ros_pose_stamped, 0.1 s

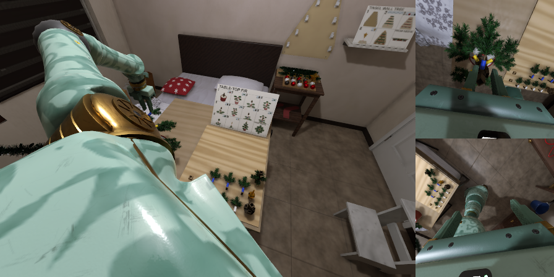R 337 -235 650, 0 0 -100, 0 -100 0, 110. L 154 753 343, 1 1 -100, 61 -79 0, 28. Base. Head 56 49. Camera 60 66 819, 37 55 -75, 83 -56 0
right_pose: {position: {x: 0.3374, y: -0.2350, z: 0.6497}, orientation: {x: 1.000, y: 0.001, z: -0.002, w: 0.000}}
right_gripper: {position: 0.1100}
left_pose: {position: {x: 0.1540, y: 0.7527, z: 0.3431}, orientation: {x: -0.947, y: -0.321, z: -0.006, w: 0.001}}
left_gripper: {position: 0.0285}
base: {forward: 0.0000, left: 0.0000, turn_left: 0.000}
head: {pan: 0.982, tilt: 0.847}

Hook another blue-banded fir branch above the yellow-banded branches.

right_pose: {position: {x: 0.3374, y: -0.2351, z: 0.6497}, orientation: {x: 1.000, y: 0.001, z: -0.002, w: 0.000}}
left_pose: {position: {x: 0.1676, y: 0.7163, z: 0.3555}, orientation: {x: -0.947, y: -0.321, z: -0.006, w: 0.000}}
